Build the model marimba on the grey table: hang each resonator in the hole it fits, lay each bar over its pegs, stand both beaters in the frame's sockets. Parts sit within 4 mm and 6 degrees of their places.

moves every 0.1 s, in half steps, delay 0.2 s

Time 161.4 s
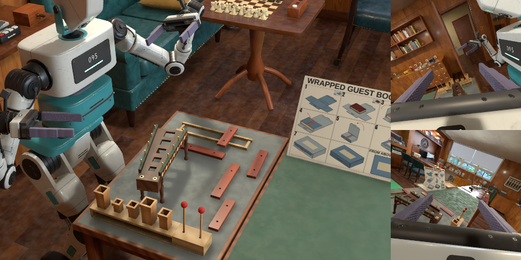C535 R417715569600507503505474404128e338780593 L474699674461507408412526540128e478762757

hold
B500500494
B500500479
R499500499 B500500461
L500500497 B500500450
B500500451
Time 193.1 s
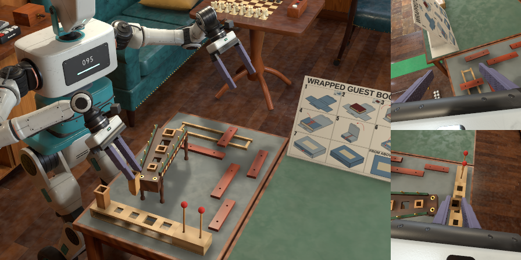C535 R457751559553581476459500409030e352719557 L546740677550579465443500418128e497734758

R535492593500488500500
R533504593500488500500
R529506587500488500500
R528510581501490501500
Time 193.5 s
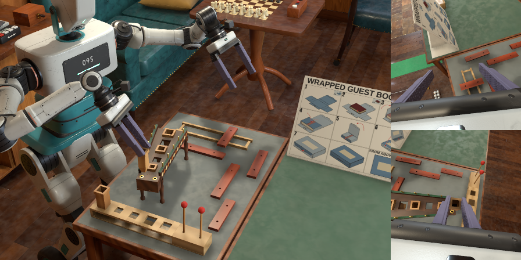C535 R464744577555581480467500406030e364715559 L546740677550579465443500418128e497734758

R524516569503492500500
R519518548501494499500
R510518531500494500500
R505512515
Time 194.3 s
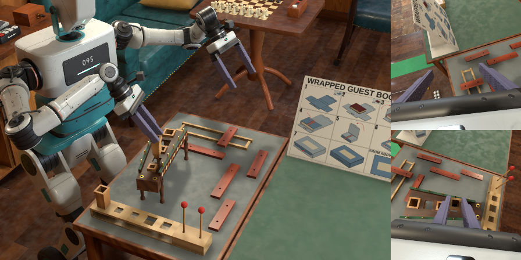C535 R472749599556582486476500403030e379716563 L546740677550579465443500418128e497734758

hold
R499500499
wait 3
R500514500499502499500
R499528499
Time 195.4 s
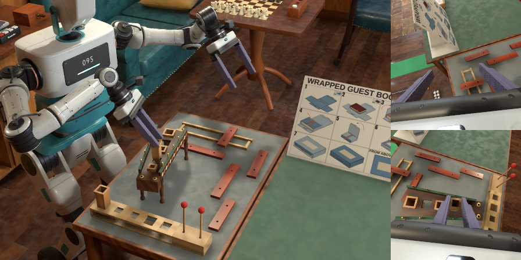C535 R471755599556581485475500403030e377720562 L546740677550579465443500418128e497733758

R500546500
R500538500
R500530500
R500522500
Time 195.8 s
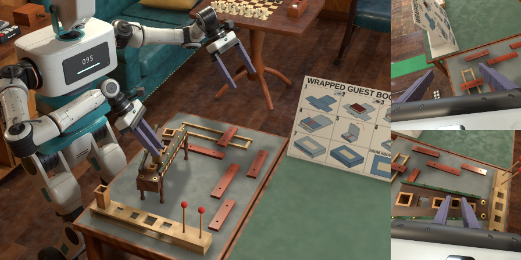C535 R471764599556581485475500403030e376723562 L546740677550579465443500418128e496733758

R500510500
hold
hold
R500500500500500500510
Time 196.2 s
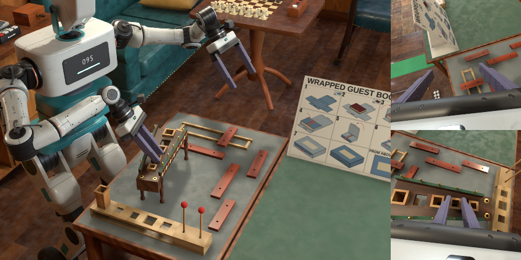C535 R471768599556581485475500403030e375726562 L546740677550579465443500418128e496733758

R500500500500500500506
hold
hold
hold
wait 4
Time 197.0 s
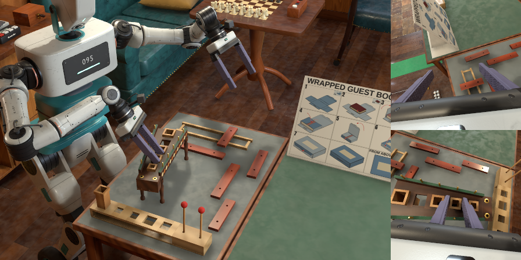C535 R471768599556581485475499403036e375726562 L546740677550579465443500418128e496733758

hold
R500482500
R497464497
R484448485500502500500
R464442471500504500519
R442464451500508500500
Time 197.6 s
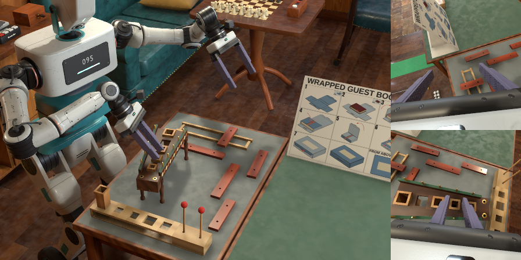C535 R471763598556581485475500403036e376724562 L546740677550579465443500418128e496733758

R424494435501510501500
R416508429501512501500
R415510430500512503500
R415510430500512503500
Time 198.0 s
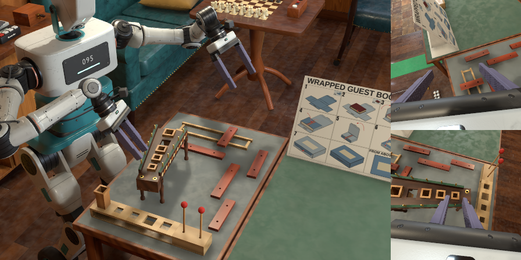C535 R457757587555581482469500405044e362721558 L546740677550579465442500418128e496733758

R416512429500512500500
R421518433500510500500
R430526443500510503500
R455532463
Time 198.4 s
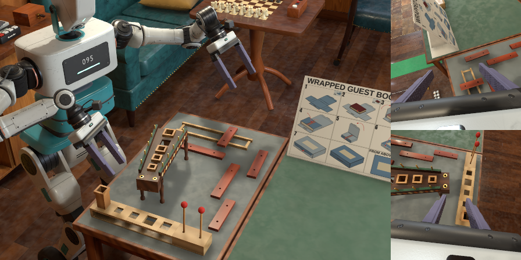C535 R438760572554581477461500408055e337721559 L546740677550579465442500418128e496733758

R479532481
R493522493500502500500
hold
hold
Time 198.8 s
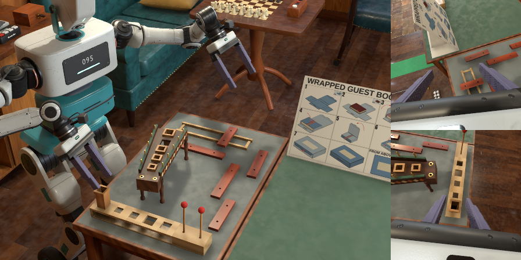C535 R430766565552582476458500409055e323721562 L546740677550579465443500418128e496733758

hold
hold
R501508499
R501518499
R500526500
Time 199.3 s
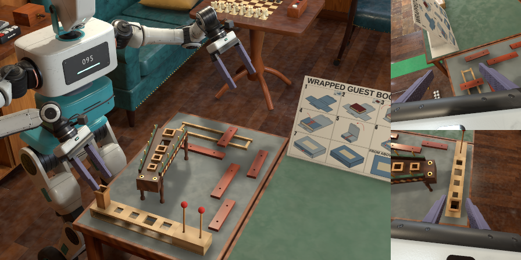C535 R430767565552582475457500410055e323721563 L546740677550579465443500418128e496733758

R500528500
R500522500
R500516500500500500473
R500510500
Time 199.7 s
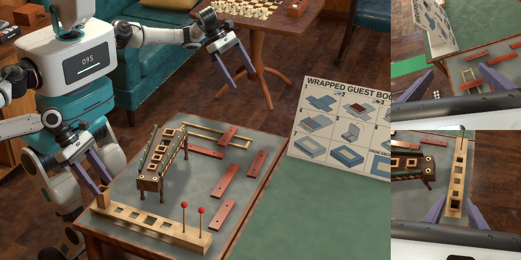C535 R430773565552582475457500410055e322723563 L546740677550579465443500418128e496733758

hold
hold
hold
hold
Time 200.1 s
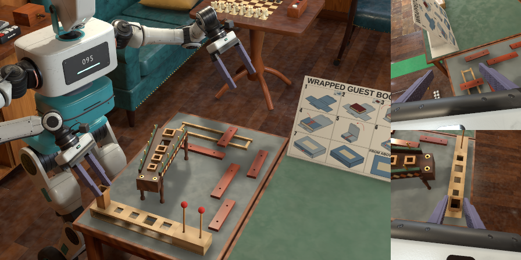C535 R430774565552582475457500410036e322723563 L546740677550579465443500418128e496733758

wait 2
R500484500500500500490
R500464500
R501444501e507482495
R503430503500498500500e508476494
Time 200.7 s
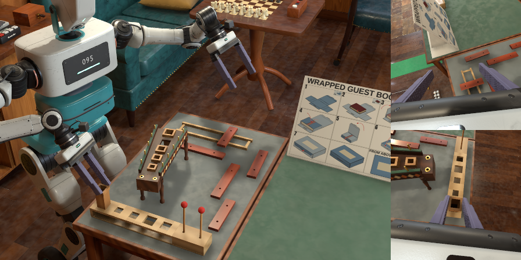C535 R430770564552582475457500410036e322722563 L546740677550579465443500418128e496733758

R508414509500492500500
R515402519500486500500
R524404530501476501500
R534416540500468500500
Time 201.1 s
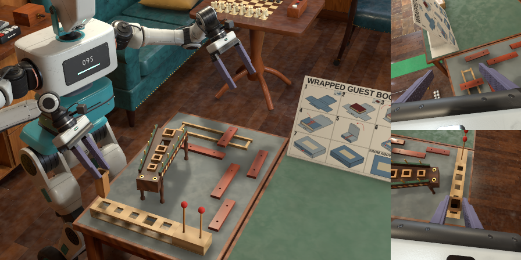C535 R431755566553582477461500408035e324718562 L546740677550579465443500418128e497734758

R538436544500464500500
R537454546500462500500
R537468546500462500500
R538478547500462497500
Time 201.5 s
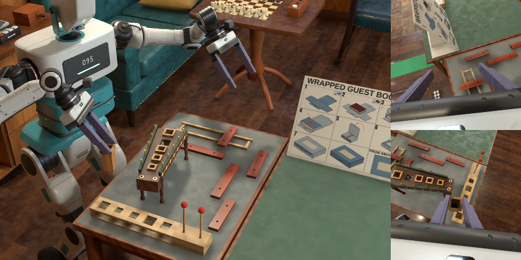C535 R439737576556582493488500401035e337714558 L546740677550579465443500418128e497734758

R538486547501462499500
R537490546500462500500
R534492546500462500500e544496499
R534492546500462497500
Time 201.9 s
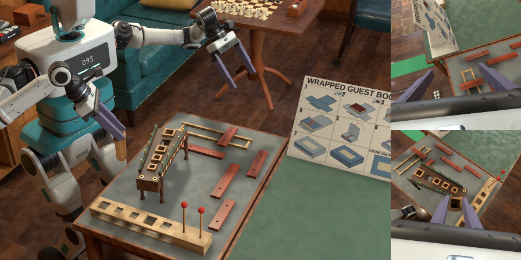C535 R446734585556582508513500401035e344713558 L546740677550579465443500418128e497734758

R534492546500462497500
R534494546500462500500
R534494546500464500500
R534494546500464500500
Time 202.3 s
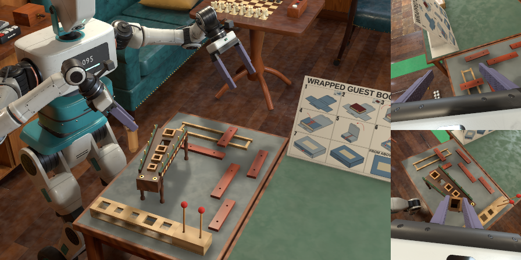C535 R455732596551582526545500411035e358713558 L546740677550579465443500418128e497734758

R533494548500462500500
R531494546500462500500
R532496545500464497500
R532496545500464497500
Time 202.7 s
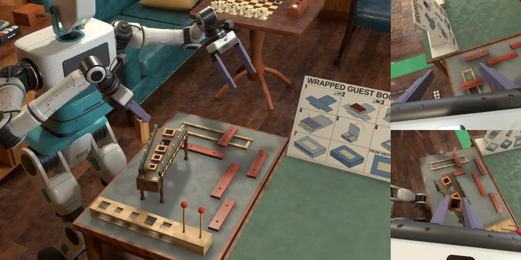C535 R461731605543582538566500425035e369713560 L546740677550579465443500418128e497734758

R531500543500464500500
R531504543500462500500
R529512542499464499500
R529520542499464499500
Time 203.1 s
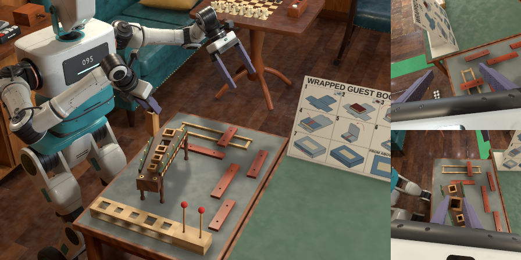C535 R469731616529582549586500449035e386712566 L546740677550579465443500418128e497734758

R526536539500466500500
R523552534500472500500
R515552522500482500500
R506540508
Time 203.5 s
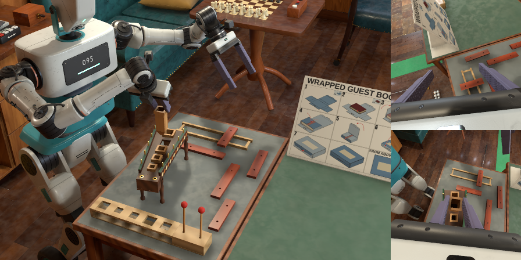C535 R474737624517582555596500471035e395713572 L546740677550579465443500418128e497734758

R501522501500498497500
hold
R500500500500500500500
hold
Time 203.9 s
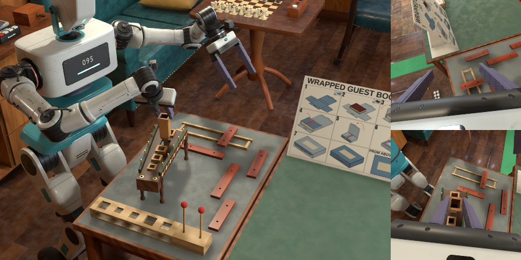C535 R476744626514582556597499476035e398718574 L546740677550579465443500418128e497734758

R500502500
R497512500500500503500
R496526499
R496534499
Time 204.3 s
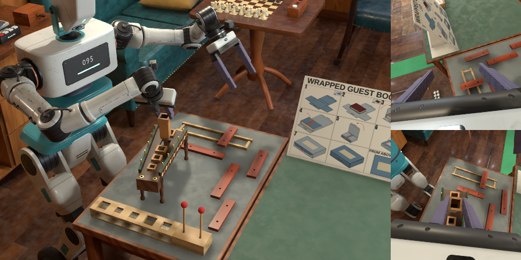C535 R476744626514582556597499476035e398718574 L546740677550579465443500418128e497734758

R499538499
R500542500
R500546500
R500550500
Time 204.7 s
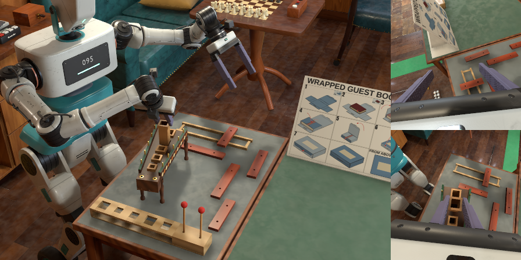C535 R475752626513582556597500476035e397721574 L546740677550579465443500418128e497734758

R500552500500500503500
R500546500
R499538499
R499528499
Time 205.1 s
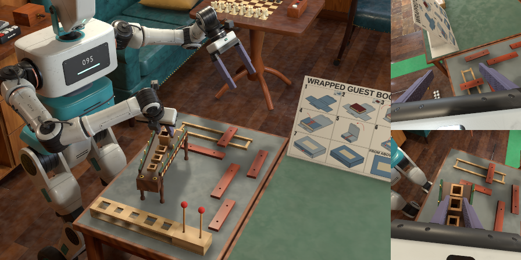C535 R475763626513582556597501476035e396727573 L546740677550579465443500418128e497734758

R499520499
R500512500
hold
hold
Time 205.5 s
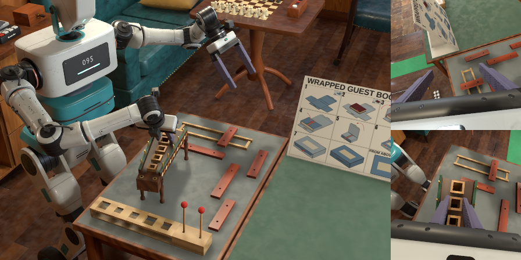C535 R475768626513582556597501476035e395731573 L546740677550579465443500418128e497734758

R500502500500500500510
R499500499500500500506
hold
R500500500
hold
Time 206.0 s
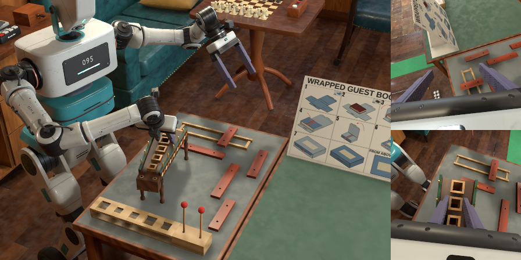C535 R475769626513582556597501476045e395731573 L546740677550579465443500418128e497734758

hold
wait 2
R500482500 L499506499500506500460
R499464499 L497514495500512500460
R493448486500510500500 L494524492500522500460
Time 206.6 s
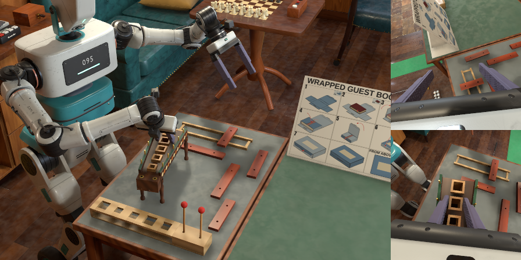C535 R475769626513582556597501476041e395731573 L546740677550579465443500418128e497734758

R485444471500520500500 L489530488500530500500
R477454456500528500500 L488536487499534499460
R473468446501534499500 L488540487499536499460
R471480442501536499500 L488540487500536500472
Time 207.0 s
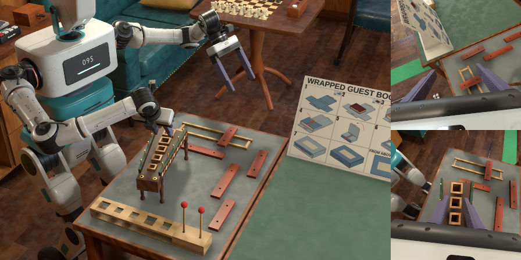C535 R473757621519582554594501467041e389726569 L544746675543579456428500430090e493735764

R469486441500536500500 L486538485499536501500
R469488441500538500500 L487540488499538501500
R469488441501538499500 L487540488500538500500
R469490441501536499500 L487540488500536500500
